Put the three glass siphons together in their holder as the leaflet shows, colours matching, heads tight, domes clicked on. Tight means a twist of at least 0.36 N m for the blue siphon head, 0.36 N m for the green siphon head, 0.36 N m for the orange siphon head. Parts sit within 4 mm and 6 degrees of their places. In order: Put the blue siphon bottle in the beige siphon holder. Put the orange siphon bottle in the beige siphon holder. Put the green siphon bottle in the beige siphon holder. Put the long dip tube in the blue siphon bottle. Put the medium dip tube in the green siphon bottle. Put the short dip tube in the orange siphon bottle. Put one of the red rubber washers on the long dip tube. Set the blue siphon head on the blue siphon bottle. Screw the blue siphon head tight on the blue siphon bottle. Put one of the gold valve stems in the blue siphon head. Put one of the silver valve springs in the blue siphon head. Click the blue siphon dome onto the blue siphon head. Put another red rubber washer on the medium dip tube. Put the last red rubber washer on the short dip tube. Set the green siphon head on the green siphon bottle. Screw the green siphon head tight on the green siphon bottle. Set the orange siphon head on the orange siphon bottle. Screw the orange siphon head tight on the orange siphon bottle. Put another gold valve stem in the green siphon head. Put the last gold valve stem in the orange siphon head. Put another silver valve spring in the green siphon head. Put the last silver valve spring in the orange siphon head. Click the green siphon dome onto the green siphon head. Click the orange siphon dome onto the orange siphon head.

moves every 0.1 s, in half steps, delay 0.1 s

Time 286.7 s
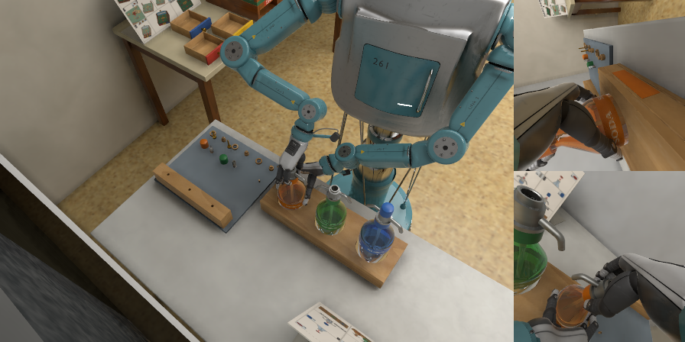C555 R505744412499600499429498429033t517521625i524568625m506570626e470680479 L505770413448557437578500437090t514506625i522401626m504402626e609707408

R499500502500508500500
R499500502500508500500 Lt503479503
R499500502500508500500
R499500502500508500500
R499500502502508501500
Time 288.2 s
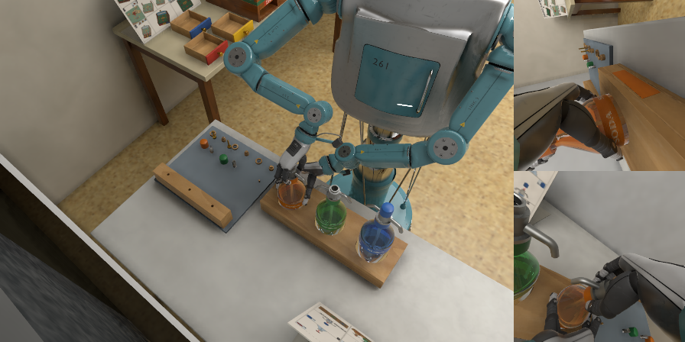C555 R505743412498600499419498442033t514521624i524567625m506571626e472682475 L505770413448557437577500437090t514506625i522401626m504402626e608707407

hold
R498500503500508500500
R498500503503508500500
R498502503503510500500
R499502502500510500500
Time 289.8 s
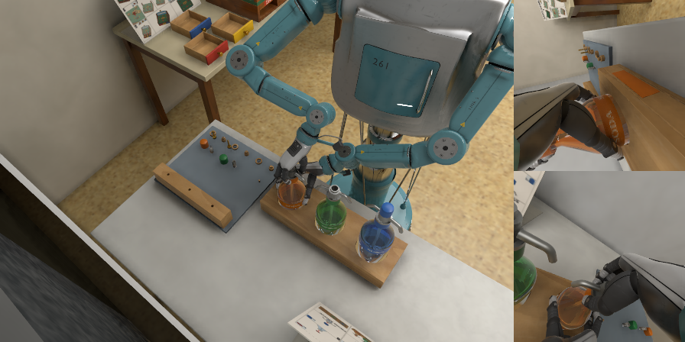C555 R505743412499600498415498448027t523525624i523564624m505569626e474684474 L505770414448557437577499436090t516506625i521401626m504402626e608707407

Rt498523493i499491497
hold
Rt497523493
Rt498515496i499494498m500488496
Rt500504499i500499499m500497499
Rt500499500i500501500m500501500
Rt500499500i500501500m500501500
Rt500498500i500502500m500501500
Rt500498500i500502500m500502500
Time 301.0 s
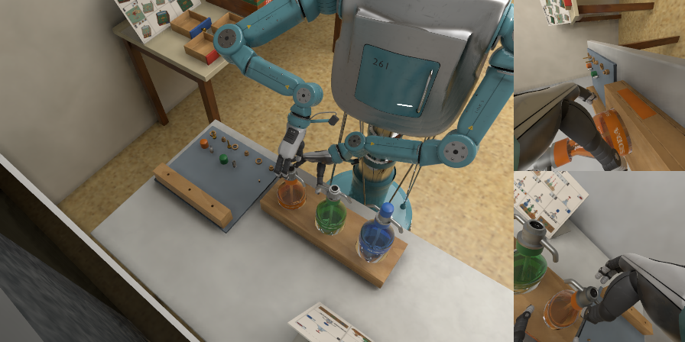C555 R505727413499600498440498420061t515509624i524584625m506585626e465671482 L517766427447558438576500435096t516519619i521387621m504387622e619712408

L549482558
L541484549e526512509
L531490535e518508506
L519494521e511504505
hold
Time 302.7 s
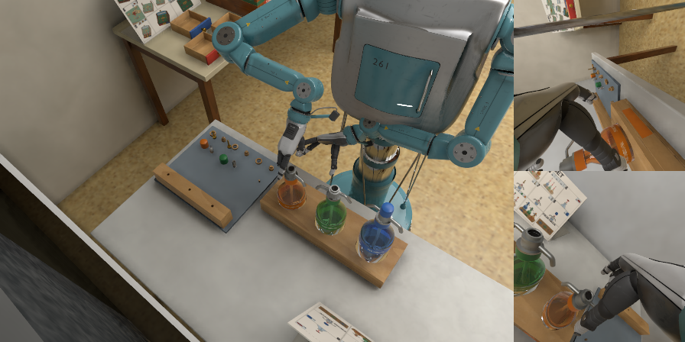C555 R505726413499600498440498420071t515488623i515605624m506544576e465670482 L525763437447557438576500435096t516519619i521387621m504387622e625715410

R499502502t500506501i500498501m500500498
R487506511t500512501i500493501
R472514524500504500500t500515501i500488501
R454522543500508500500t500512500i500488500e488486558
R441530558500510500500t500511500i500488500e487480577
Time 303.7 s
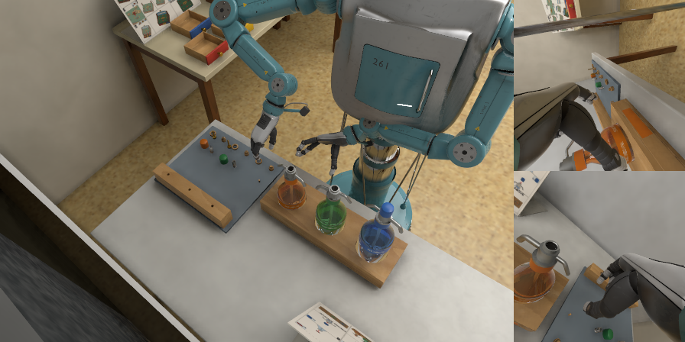C555 R479739438497600498426496432021t515522625i515572625m506544574e463663512 L525763437447557438576500435096t516519619i521387621m504387622e625715410

R430536580500518500500t500509500i500493500
R433538580499518502500t500503500i500495500
R434538581499516502500t500504500i500497500
R434538581499514502500t500505498i500493498m500500499
R434540581500514500500t500502500i500498500m500500501
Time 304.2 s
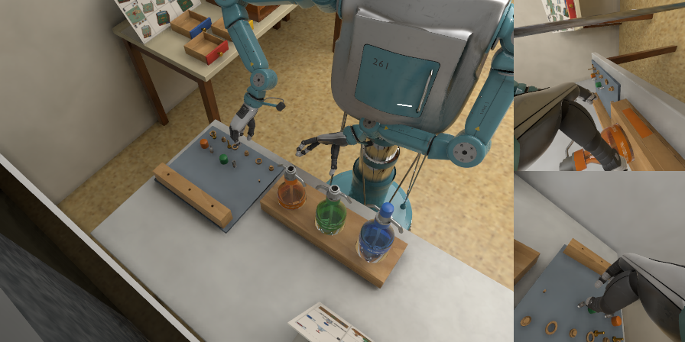C555 R463748457496600497418495443010t515529624i515564625m506544574e466655527 L525763437447557438576500435096t516519619i521387621m504387622e625715410

R437542580500512500500t501506499i501494499m500500499
R440546580500510500500t501511497i502489497m500500497
R446550575499508502500t500499500i500502500m500500501
R454552563500508503500t499495501m500500502
R472548539i498508502m500500502
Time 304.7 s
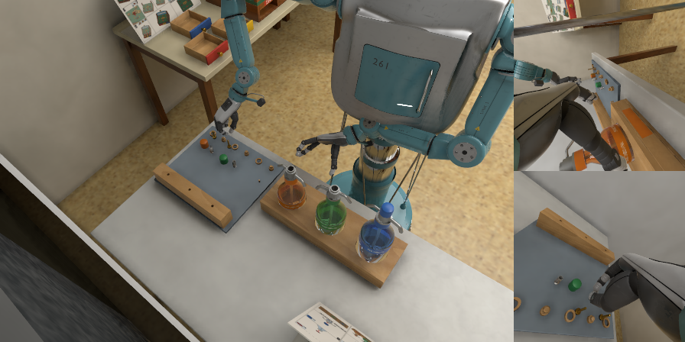C555 R447762478495600497413495451007t515531624i516563625m506544574e467654530 L525763437447557438576500435096t516519619i521387621m504387622e625715410

R487538518500502500500i499503501
R497522508
hold
hold
hold
R501516498
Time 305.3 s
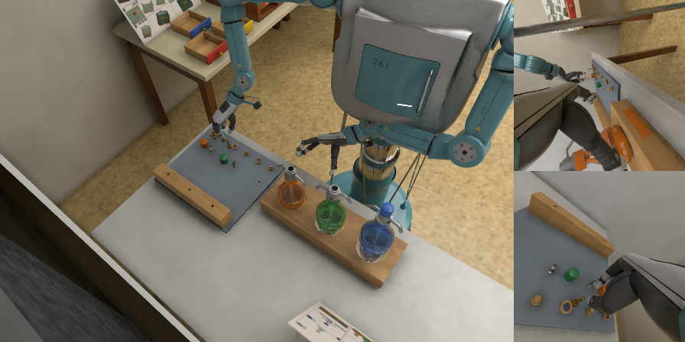C555 R446766479495600497413495451010t515529624i515564625m506544574e467657529 L525763437447557438576500435096t516519619i521387621m504387622e625715410

R501530498500502500500
R502540501
R500538500e494526474
R500532500e497522480
R500520497e499518487
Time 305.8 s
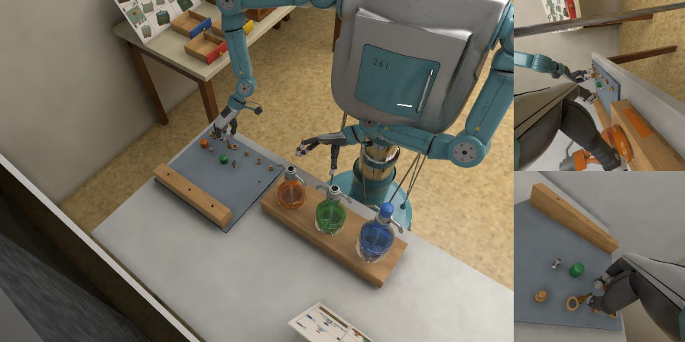C555 R446774479496600497413495452010t515529624i515564625m506544574e466663524 L525763437447557438576500435096t516519619i521387621m504387622e625715410

R503512502
hold
R499500502
Rt500503500i500498500
Rt500505500i500495500
hold
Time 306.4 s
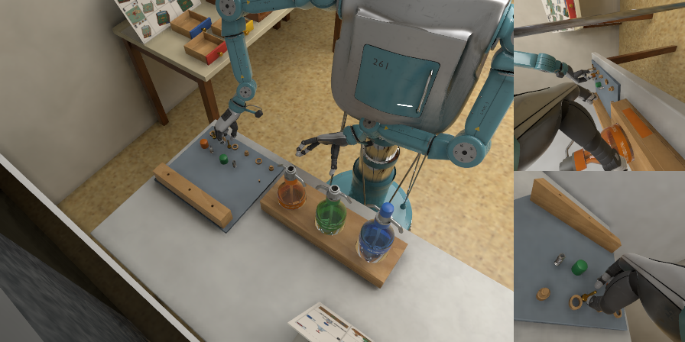C555 R446776479495600497412495452008t515531624i515563625m506544574e466664523 L525763437447557438576500435096t516519619i521387621m504387622e625715410

Rt500504500i500495500
Rt500504500i501495500
Rt500504500i501495500
Rt500504500i501495500
Rt500504500i500495500
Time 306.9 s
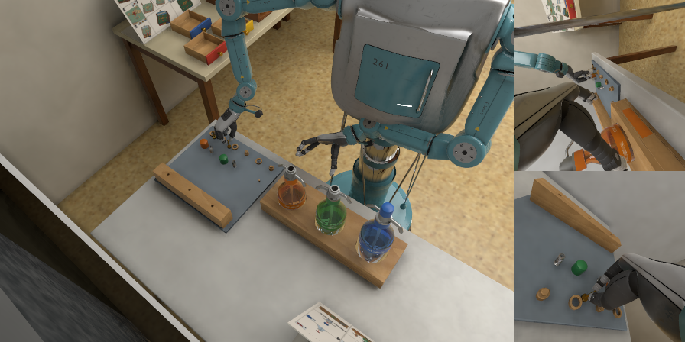C555 R446776479495600497412495452000t515537625i516556626m506544574e466664523 L525763437447557438576500435096t516519619i521387621m504387622e625715410

Rt500502499i500497499
Rt501505498i501494497m500500497
hold
Rt501509498i501493498m500500497
Rm500500497
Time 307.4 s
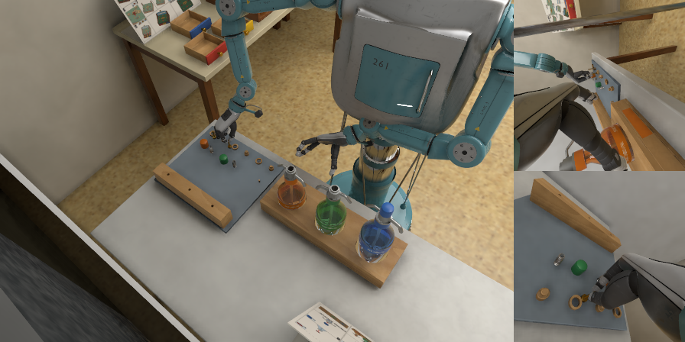C555 R446776479495600497412495452000t515537624i516554625m506544572e466664523 L525763437447557438576500435096t516519619i521387621m504387622e625715410

Ri501492498m500500497
hold
Rm500500497
R500490500
R500472500
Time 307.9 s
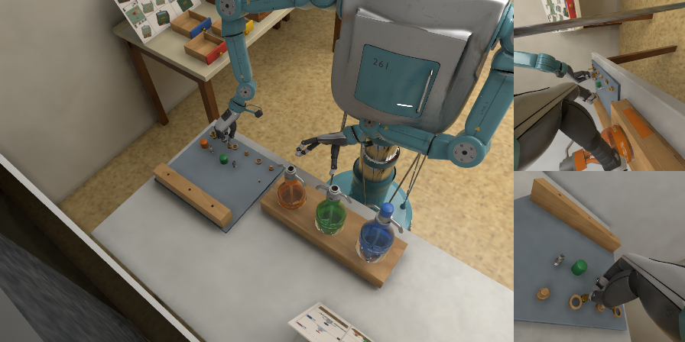C555 R446776479495600497412495452000t515538625i516554626m506544568e466664524 L525763437447557438576500435096t516519619i521387621m504387622e625715410

R503450490500498500500
R509428474500494500500
R518416454500492500500
R526416437500490500500
R534424426500488500500
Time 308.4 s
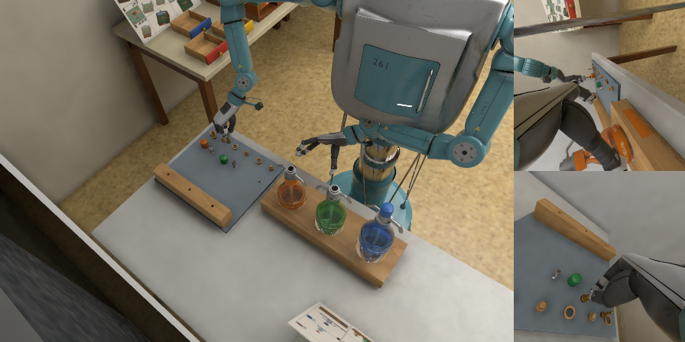C555 R449759473495600497415495448000t515538625i516554626m506544567e467654530 L525763437447557438576500435096t516519619i521387621m504387622e625715410

R539430422500486500500
R543436420500484500500
R544438418500484500500
R548442416500484500500
R553444417501484498500
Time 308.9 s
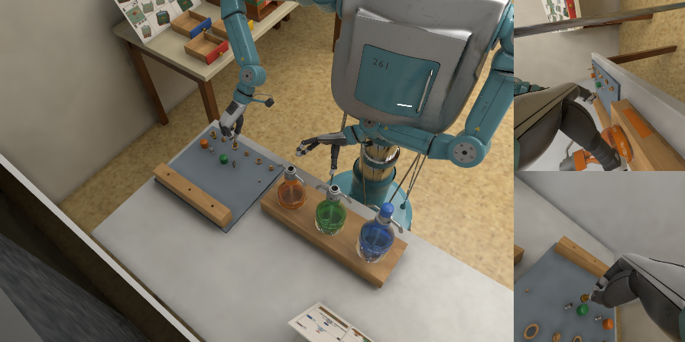C555 R460742452495600497422494437000t515538625i516554626m506544567e465654526 L525763437447557438576500435096t516519619i521387621m504387622e625715410

R557446418501484498500
R559448419498482499500e484516447
R560450420498482499500
R563452420500482500500
R566454422500482500500
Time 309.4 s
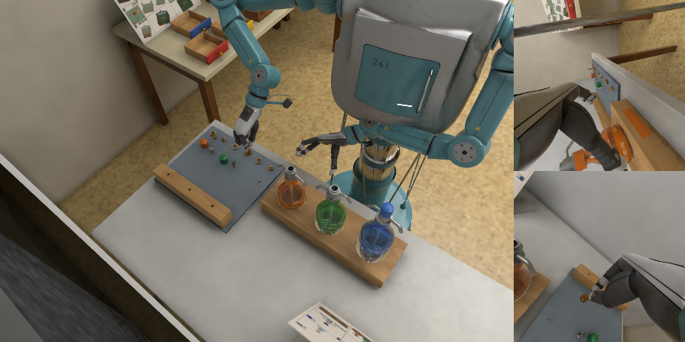C555 R477727429497600497434495425000t515538625i516554626m506544567e462659512 L525763437447557438576500435096t516519619i521387621m504387622e625715410

R571454423500482500500
R574456425500484500500e496514406
R577460427500484500500e501508400
R578462430500484500500e509506398
R581462433500486500500e517508398
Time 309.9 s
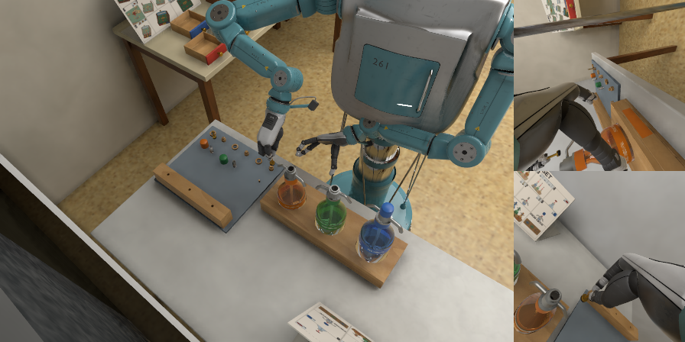C555 R495717411497600496445495417000t515538625i516554626m506544567e462662487 L525763437447557438576500435096t516519619i521387621m504387622e625715410

R586464436498486499500e525504397
R589468438498486499500e531500399
R593472444500488500500
R596474446500490500500
R590480454500492500500
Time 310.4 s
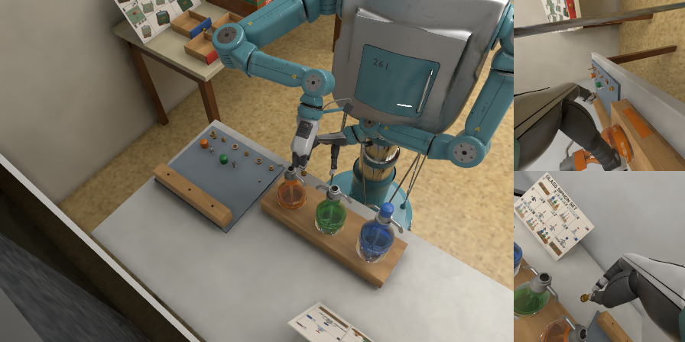C555 R518708395498600496455495411000t515538625i516554626m506544567e472663460 L525763437447557438576500435096t516519619i521387621m504387622e625715410

R577488465498492499500
R557498479
R531510491e520502475
R512514497
hold
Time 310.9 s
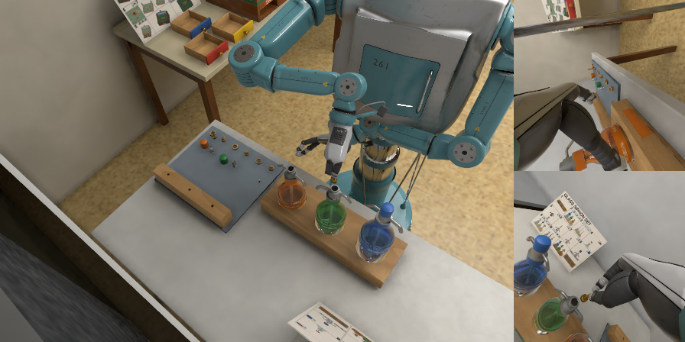C555 R533707389498600495459495409000t515538625i516554626m506544567e480664449 L525763437447557438576500435096t516519619i521387621m504387622e625715410

R500502500500498500500
hold
hold
R500512500
R500524500
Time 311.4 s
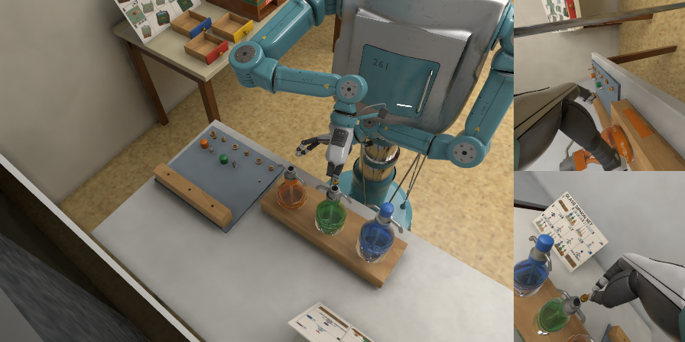C555 R533708389498600495460495408000t515538625i516554626m506544567e480665449 L525763437447557438576500435096t516519619i521387621m504387622e625715410

R500530500
R500526500
R500522500
R500518500
R500516500
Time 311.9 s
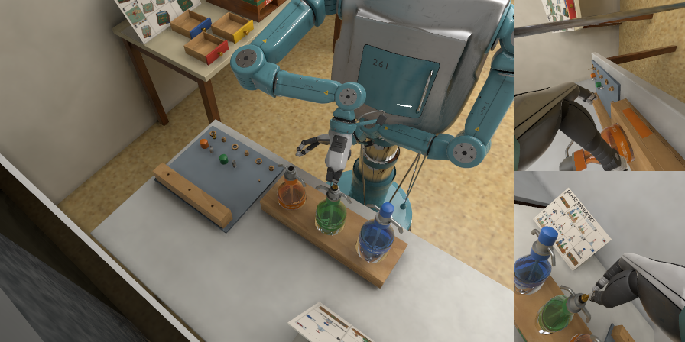C555 R534715389498600495460495408000t515538625i516554626m506544567e480668450 L525763437447557438576500435096t516519619i521387621m504387622e625715410

R500514500
R500510500
hold
hold
hold
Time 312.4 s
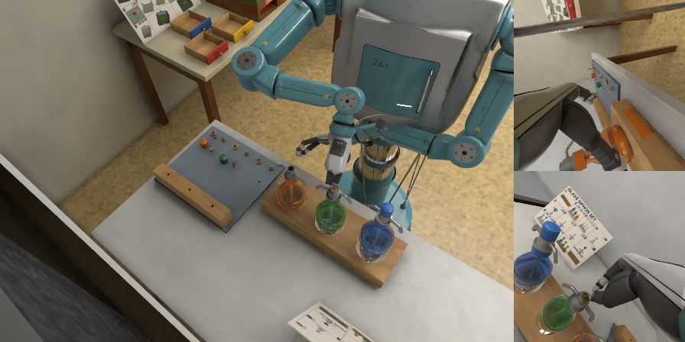C555 R534717389498600495460495408000t515538625i516554626m506544567e480670450 L525763437447557438576500435096t516519619i521387621m504387622e625715410

R500510500
R500520500
R500522500
R500518500
R500512500
hold
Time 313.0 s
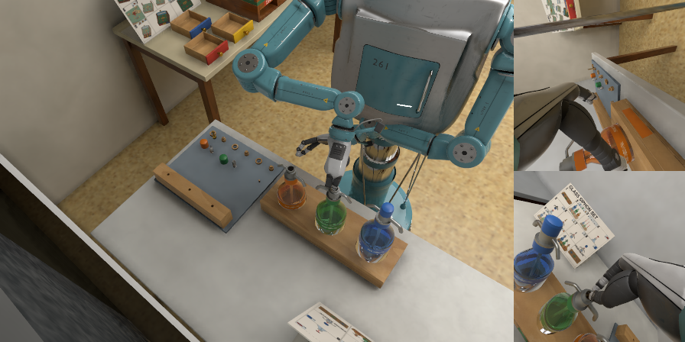C555 R534721389498600495460495408000t515538625i516554626m506544567e481672451 L525763437447557438576500435096t516519619i521387621m504387622e625715410

hold
hold
Rt500503499i500496499
Rt500499500i500499500
Ri500501500
Rt500499500i500501500
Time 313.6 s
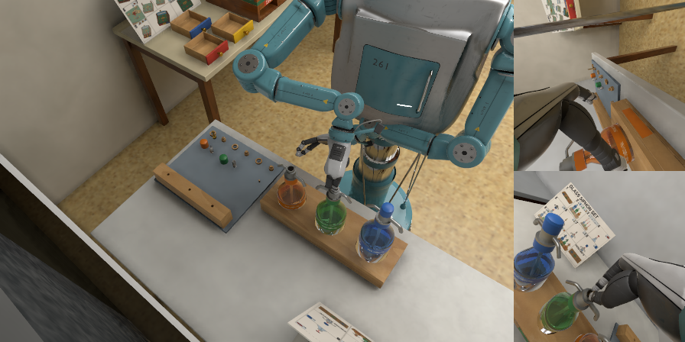C555 R533722389498600495460495408000t515536625i516554626m506544567e481672451 L525763437447557438576500435096t516519619i521387621m504387622e625715410

Rt501498500i500503500
Ri499506500
Rt500493499i498514500m500500503
Ri498514499m500500505
Rt500497499i499509499m500500506
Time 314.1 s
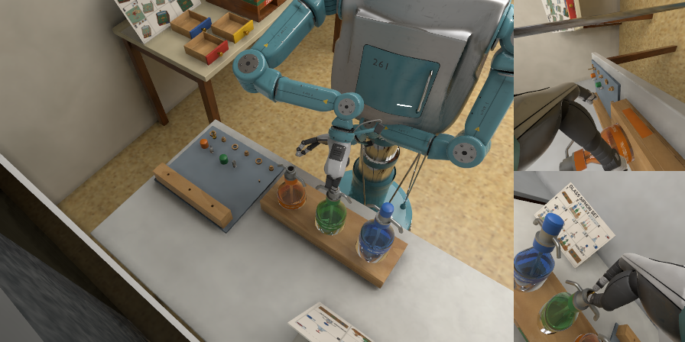C555 R533722389498600495460495408010t515529624i515565626m506544570e481672451 L525763437447557438576500435096t516519619i521387621m504387622e625715410

Rt500501500i500500499m500499503
Rm500500502
Rm500500502
Ri500498500
hold
hold
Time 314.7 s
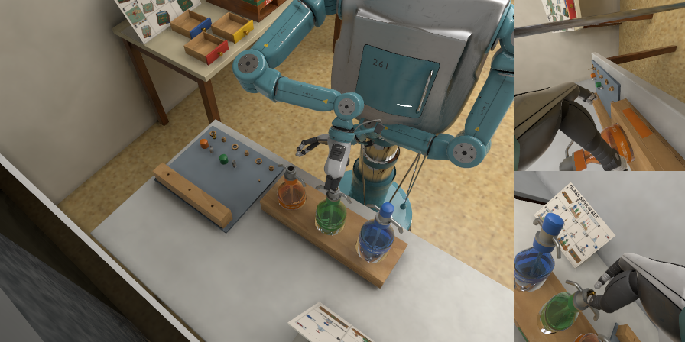C555 R533722389498600495460495408007t515531624i515563626m506543574e481672451 L525763437447557438576500435096t516519619i521387621m504387622e625715410

R500484500
R497470500t500498500i500502500e496480495
R484470508500504500500e489480505
R467478518500506500500e480486520
R443490535500510500500e466490544
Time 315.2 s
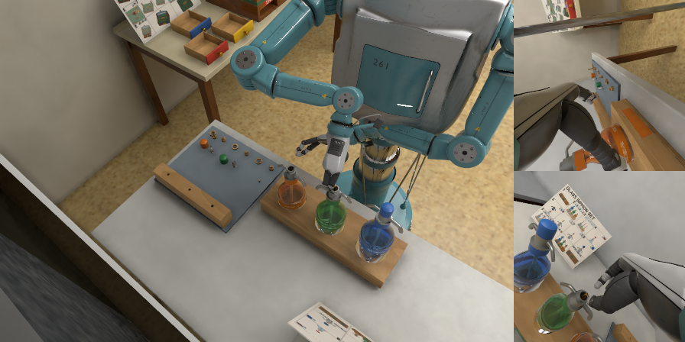C555 R530716390498600495458495409009t515530624i515564626m506543574e478669453 L525763437447557438576500435096t516519619i521387621m504387622e625715410

R423500548500516500500e453490565
R413510558500520500500e454494578
R410516563502522501500e455494586
R410520566502524501500e462494591
R412524567500524500500e469494594
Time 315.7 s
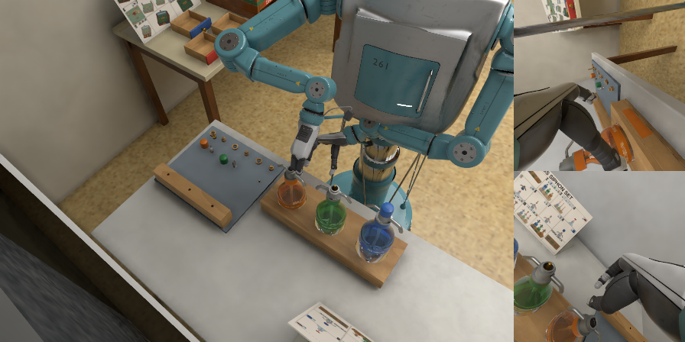C555 R506719407497600496441495420010t515529624i515564626m506543574e466667474 L525763437447557438576500435096t516519619i521387621m504387622e625715410

R415526570500524500500e475490593
R417526571502526501500
R420528570502526501500
R420530573500526500500
R422532574500526500500
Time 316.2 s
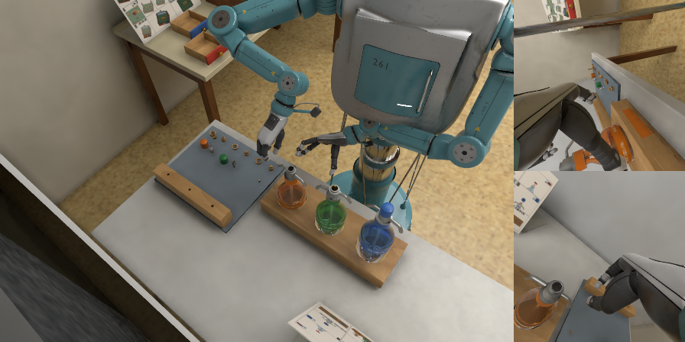C555 R484727426496600496424495435010t515529624i515564626m506543574e461664498 L525763437447557438576500435096t516519619i521387621m504387622e625715410

R423532575500524500500
R425534577502522501500
R427534578500522500500
R428536579500522500500
R430538580500522500500
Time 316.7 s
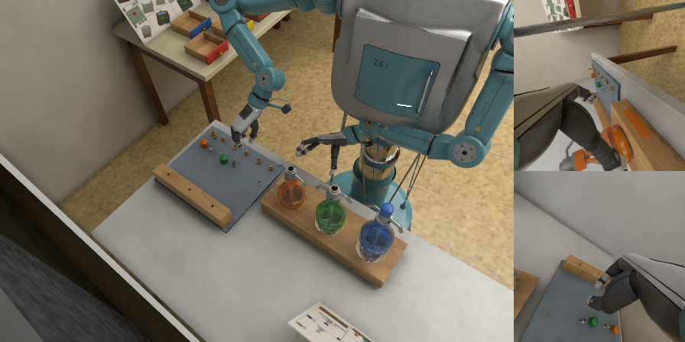C555 R464736446496600497412495452010t515529624i515564626m506543574e463658519 L525763437447557438576500435096t516519619i521387621m504387622e625715410

R431538581502520501500
R433538582500518500500
R436540582499516502500
R437542583499514502500
R439542584500514500500
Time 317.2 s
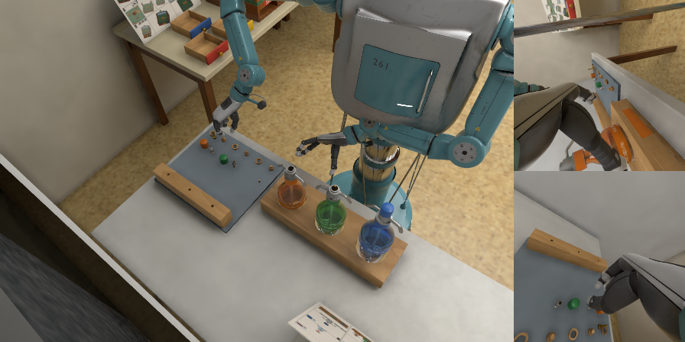C555 R447746467495600498406494466010t515529624i515564626m506543574e467651530 L525763437447557438576500435096t516519619i521387621m504387622e625715410

R439544584500514500500
R443548585500512500500
R447550583502508501500
R454552578502508501500
R462552566500506500500
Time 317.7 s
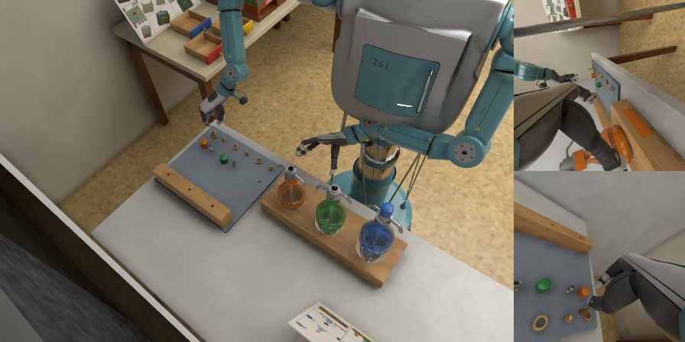C555 R434758487495600499404495474010t515529624i515564626m506543574e468651532 L525763437447557438576500435096t516519619i521387621m504387622e625715410

R476546544500504500500
R488536523
R497520508
hold
hold
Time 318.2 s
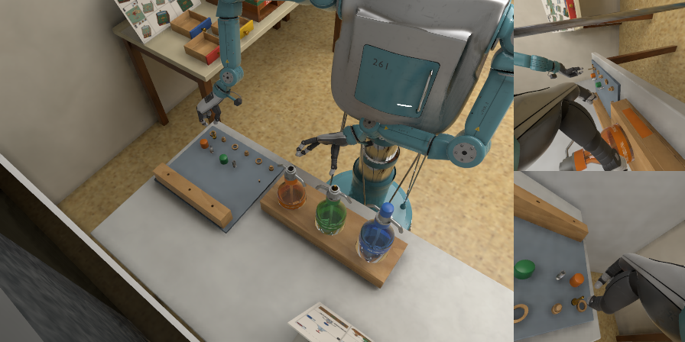C555 R430766493495600499403495476010t515529624i515564626m506543574e467655530 L525763437447557438576500435096t516519619i521387621m504387622e625715410

R501500498
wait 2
R500514497
R498530496
R500542497500502500500
R500542497
